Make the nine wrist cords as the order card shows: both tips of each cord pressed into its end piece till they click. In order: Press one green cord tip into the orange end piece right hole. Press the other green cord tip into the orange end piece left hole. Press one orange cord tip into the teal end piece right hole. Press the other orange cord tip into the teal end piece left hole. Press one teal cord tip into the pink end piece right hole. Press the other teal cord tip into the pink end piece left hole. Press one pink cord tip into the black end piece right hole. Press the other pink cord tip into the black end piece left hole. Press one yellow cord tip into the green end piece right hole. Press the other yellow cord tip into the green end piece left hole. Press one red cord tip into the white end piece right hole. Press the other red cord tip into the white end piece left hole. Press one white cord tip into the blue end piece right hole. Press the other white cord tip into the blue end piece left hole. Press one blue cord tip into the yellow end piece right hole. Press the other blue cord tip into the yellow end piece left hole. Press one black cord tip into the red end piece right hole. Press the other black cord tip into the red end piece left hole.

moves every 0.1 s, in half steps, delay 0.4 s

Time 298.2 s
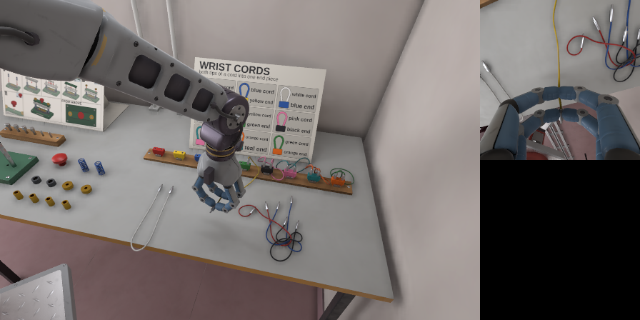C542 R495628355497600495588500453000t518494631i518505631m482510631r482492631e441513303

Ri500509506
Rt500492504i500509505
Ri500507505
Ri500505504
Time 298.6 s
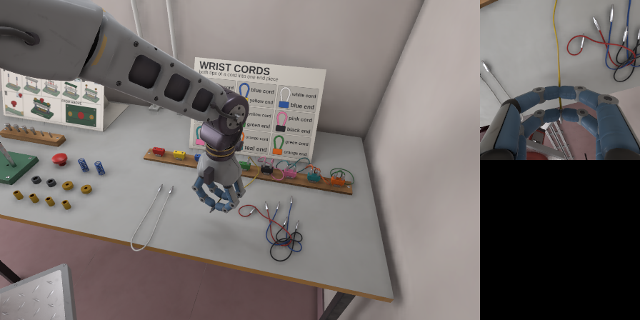C542 R495628355497600495588500453000t518496635i518507635m482510631r482492631e441513303

Ri500505504
hold
hold
hold
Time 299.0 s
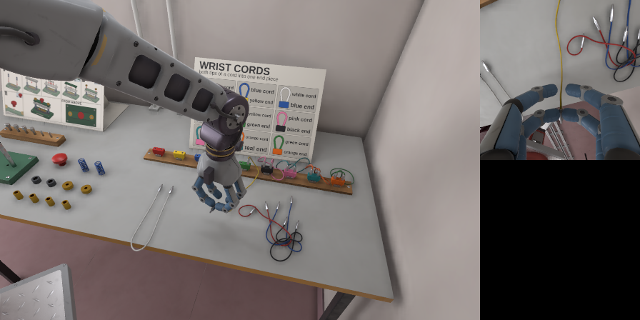C542 R495628355497600495588500453012t518489641i518517641m482510631r482492631e441513303

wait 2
R500484500509502492500
R500464500519504482500
R502430512537506467500
R509412529549508457500
R519406552557508452500
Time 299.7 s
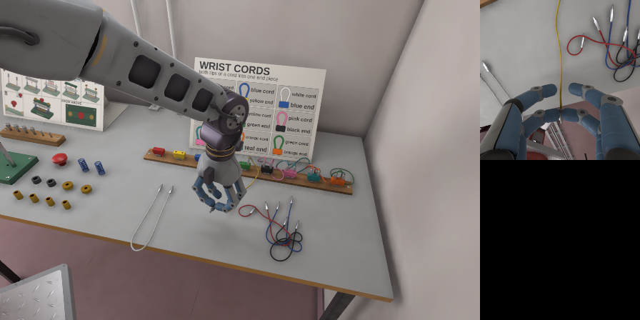C542 R495628355497600495588500453016t518489641i518521644m482510631r482492631e441513303

R529420572557506454500
R533430586556506458500
R536434589554506462500
R538438591550502463500
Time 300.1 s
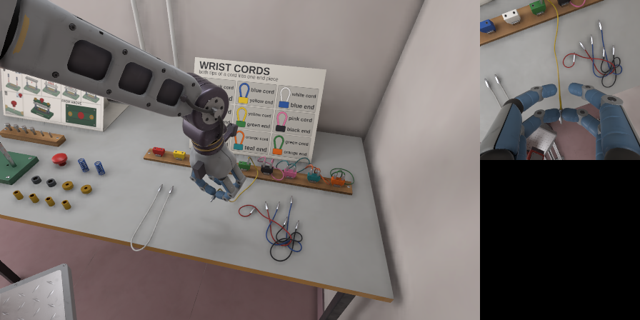C542 R497616358517597517585494448016t518489641i518521644m482510631r482492631e428507291

R539442595548498461500
R537448599548500463500
R536450603551504469500
R536456605552504471500
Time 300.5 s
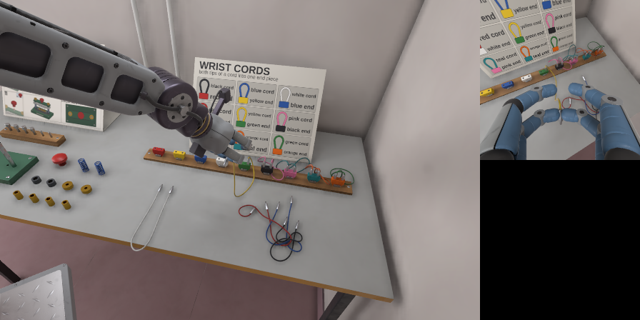C542 R504600375545575549580491441016t518489641i518521644m482509631r482492631e421504285

R535468608550502471500
R529498611546500474500
R522530604541500477500
R509574576535502480500
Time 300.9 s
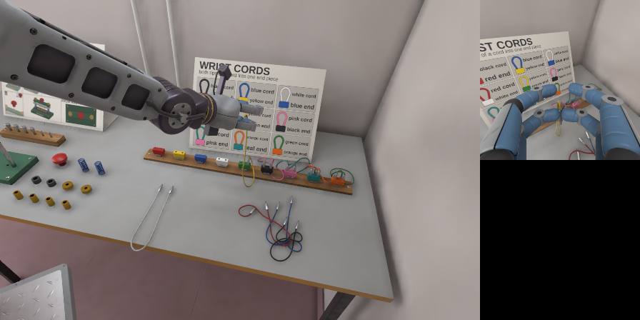C542 R512587395560542568578492437016t518489641i518521644m482509631r482492631e426506292

R497606541528502483500
R488628512520502488500
R483628497515504491500
R480624479504504497500
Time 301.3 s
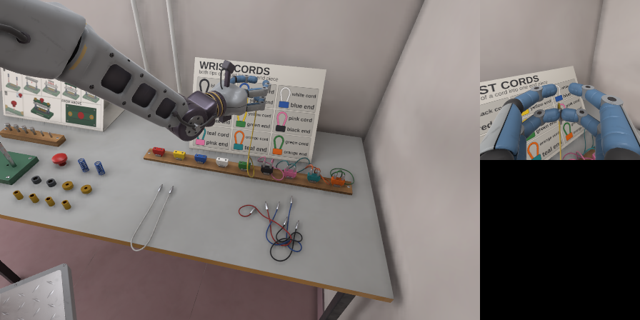C542 R518584416565508576576499435016t518489641i518521644m482509631r482492631e437515312

R478614467494502501500
R477588459489500506500
R477566461487500508500
R482540469491502506500
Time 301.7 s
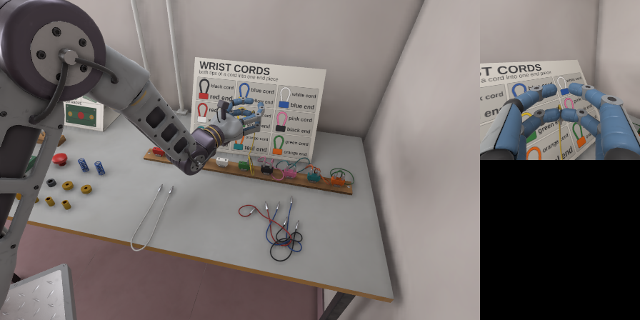C542 R516606420566490574575502434016t518489641i518521644m482509631r482492631e448531332

R490526479494502503500
R496512490496500503500
R499504496
hold
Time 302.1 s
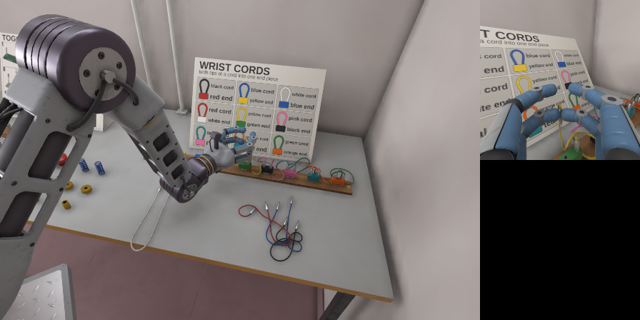C542 R512625413567497574574501433016t518489641i518521644m482509631r482492631e452538338

hold
hold
hold
hold
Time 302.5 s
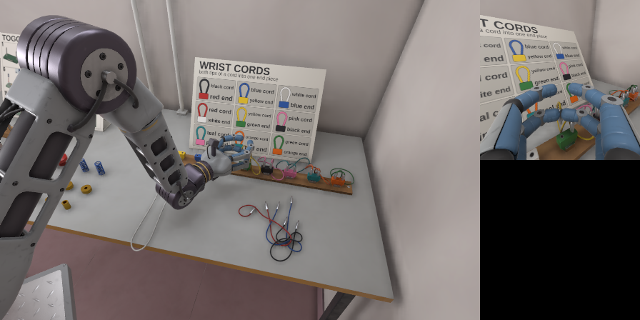C542 R510628410568500574574500432016t518489641i518521644m482509631r482492631e452539338

hold
R500512498
R499522494
R499526496500502500500
R500520498
R500518500
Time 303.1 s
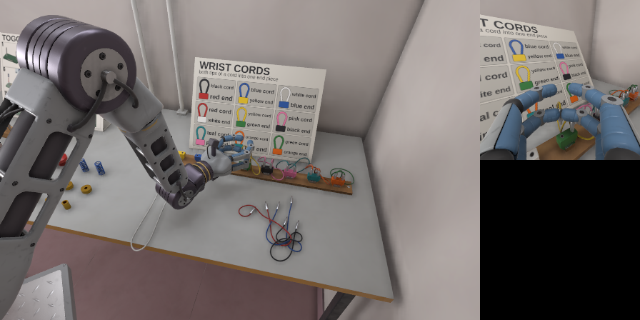C542 R510628410568500574574500432016t518489641i518521644m482509631r482492631e452539338

R500516500
R500516500
R500514500
hold
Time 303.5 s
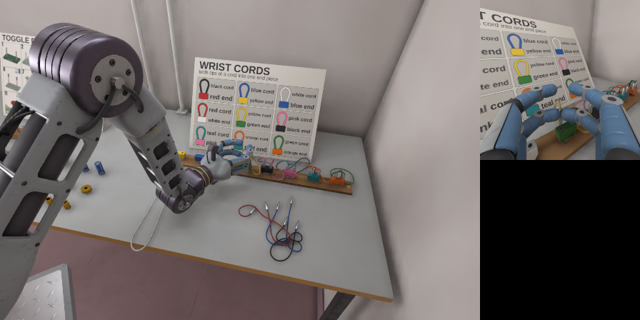C542 R510633410568500573573500432016t518489641i518521644m482509631r482492631e453542341

hold
hold
hold
hold
